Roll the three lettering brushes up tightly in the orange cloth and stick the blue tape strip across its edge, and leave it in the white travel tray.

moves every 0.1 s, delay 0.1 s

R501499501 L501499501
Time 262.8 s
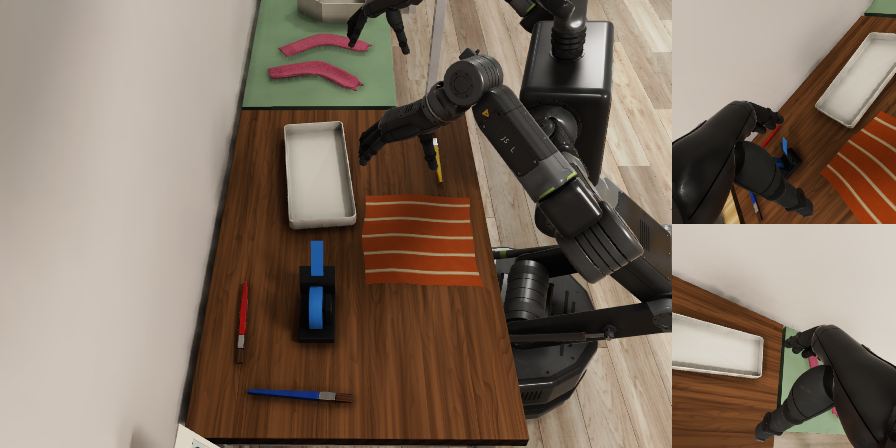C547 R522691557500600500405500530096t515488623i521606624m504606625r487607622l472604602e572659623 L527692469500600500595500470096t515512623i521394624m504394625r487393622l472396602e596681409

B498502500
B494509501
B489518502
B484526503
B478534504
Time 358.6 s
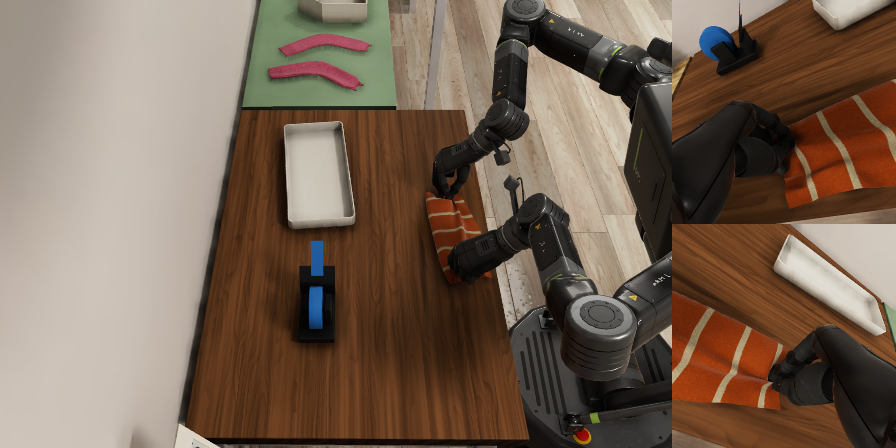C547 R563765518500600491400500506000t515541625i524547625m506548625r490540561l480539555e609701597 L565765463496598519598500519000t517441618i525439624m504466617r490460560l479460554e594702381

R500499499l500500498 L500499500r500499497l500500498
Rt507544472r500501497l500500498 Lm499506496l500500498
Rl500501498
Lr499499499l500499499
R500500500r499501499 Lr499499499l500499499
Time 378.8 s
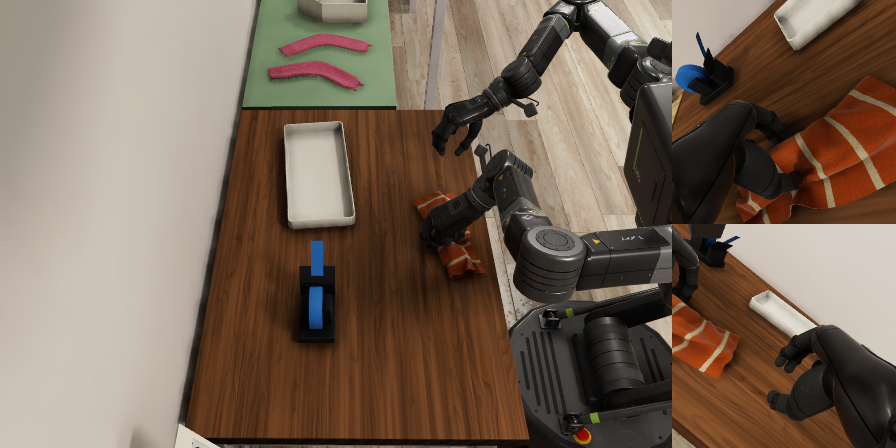C547 R565751540470594482408466478031t515524624i524570625m506570625r490540566l478539559e648704618 L556765483500600500599500516036t515481625i523430625m506431625r490458557l479459552e581697410

hold
hold
hold
hold
hold
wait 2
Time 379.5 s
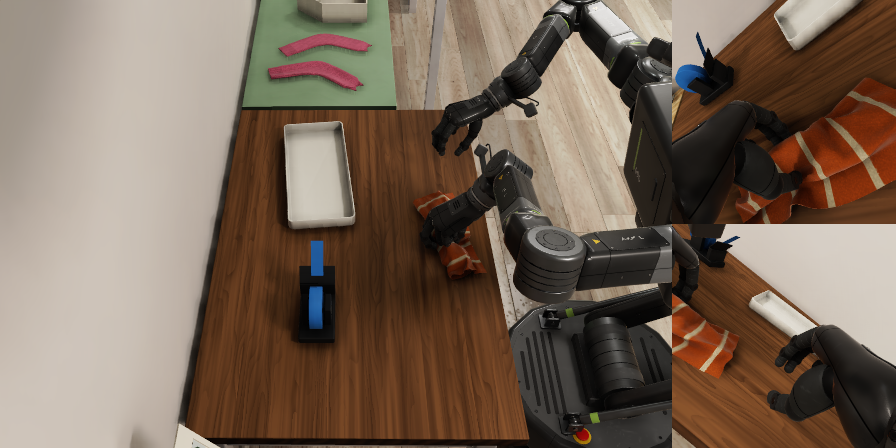C547 R565751540470594482408466478031t515524624i524570625m506570625r490540566l478539559e648704618 L556765483500600500599500516036t515481625i523430625m506431625r490458557l479459552e581697410

Rt500497500i500503500m500503500 L499497498501499493500
R500498497t500495500i500504500m500504500 L497494498502499486500e502496494
R498497484501501502500m500504500 L496493498503500484500
R495496471501503504500 L497493498503500485500
R494496464502503504500e454495483 L497495498503500484500
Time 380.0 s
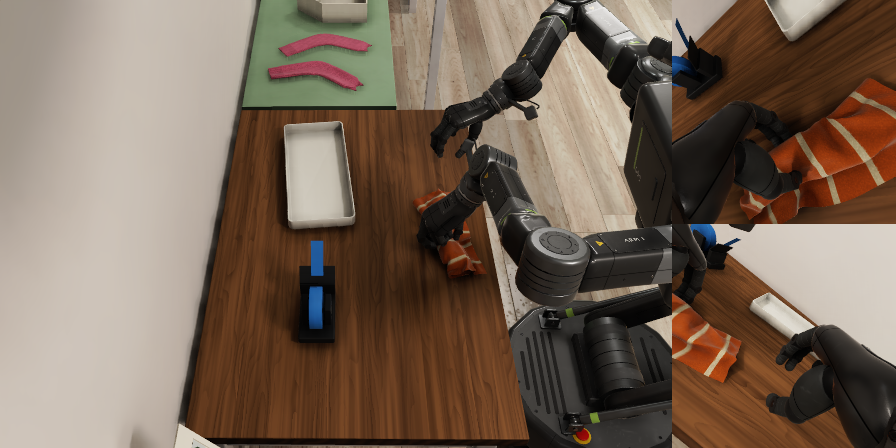C547 R564750534467593483409464480039t515520624i524574625m506574625r490540566l478539559e640703616 L556763483522598503596478516035t515480625i523430625m506430625r490458557l479459552e582696408

R493495463502503504500e452494479 L497495499503500484500
R494495464502503505500e453498475 L497495499503500484500
R494496464502503505500e454501472 L497495499503500484500
R494496464502503505500e455499468 L497496499503500484500
R494495464502503505500 L497497499503500485500
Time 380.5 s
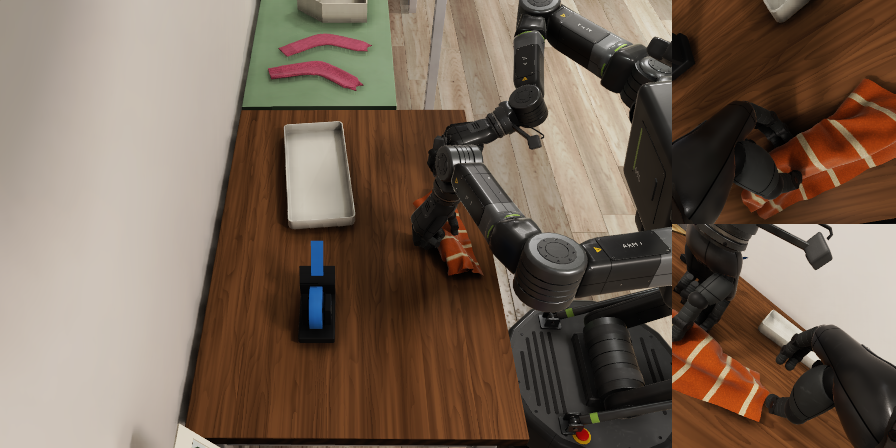C547 R560748515459590488411457484040t515519624i524574625m506574625r490540566l478539559e616702603 L555761483550586508585450514035t515480625i523430625m506430625r490458557l479459552e582699409

R494496464502503504500 L497498498503500485500
R494496467502503504500 L496498498503500485500
R497496478 L496498498503500484500
R500498492501501501500 L497499499502500484500
L497499499502500484500
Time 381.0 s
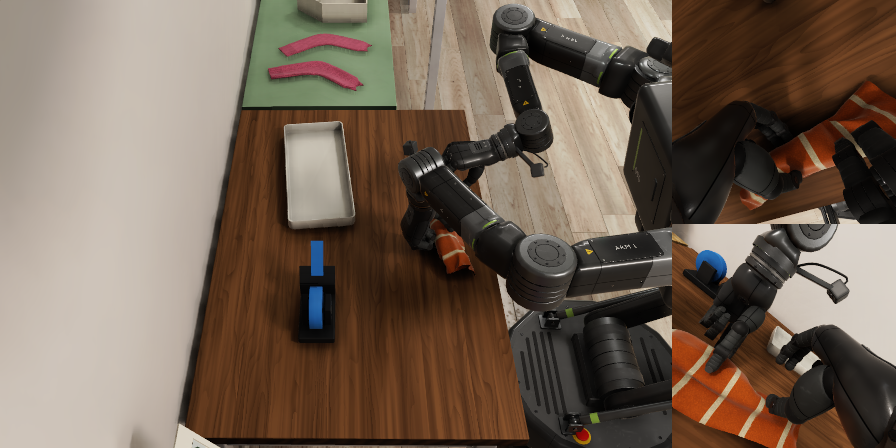C547 R557747502454588492413453486040t515519624i524574625m506574625r490540566l478539559e602703588 L553760482572568512567427511035t515480625i523430625m506430625r490458557l479459552e580704414

L497499500503500485500
L497499499503500485500
L497500498502500486500
L498500499501500491500
Lm500504500
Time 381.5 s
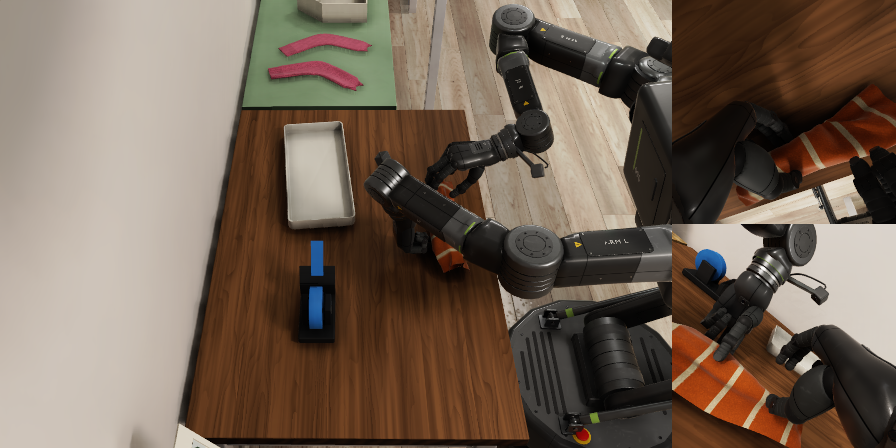C547 R557747503454588493413453486040t515519624i524574625m506574625r490540566l478539559e602703588 L552759482587547514546412508035t515480625i523430625m506431625r490458557l479459552e579710423

hold
hold
hold
hold
hold
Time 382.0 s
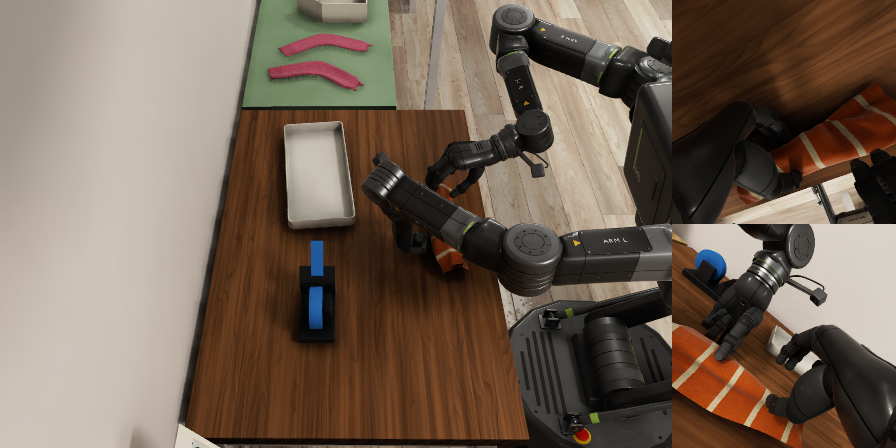C547 R557747503454588493413453486040t515519624i524574625m506574625r490540566l478539559e602703588 L552759482587547514546412508035t515480625i523430625m507431626r490458557l479459552e579710424

R500505491e493501491
R500511483e487505482
R498514484e488509483
R497513490e493510489
R495513494e496509494
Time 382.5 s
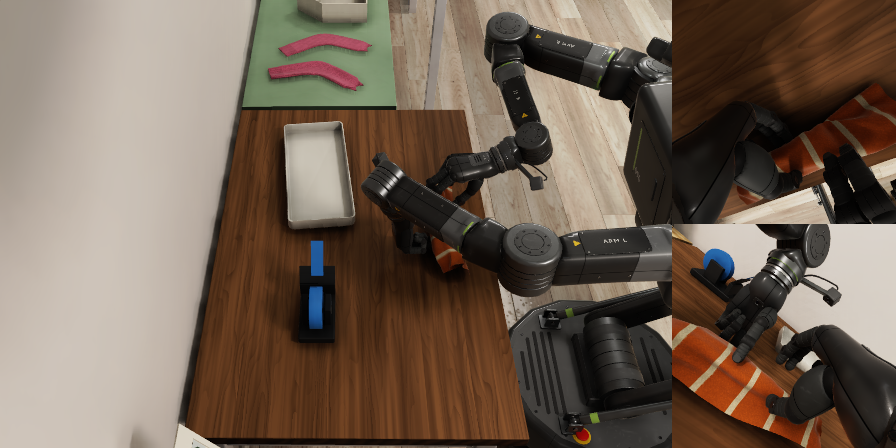C547 R556752497454588493413453486040t515519624i524574625m506574625r490540566l478539559e597706582 L552760482587547514546412508035t515480625i523430625m507431626r490458557l479459552e579710423

R495512496e497508496
R497507498
hold
hold
Rt500504500i500497500m500497500
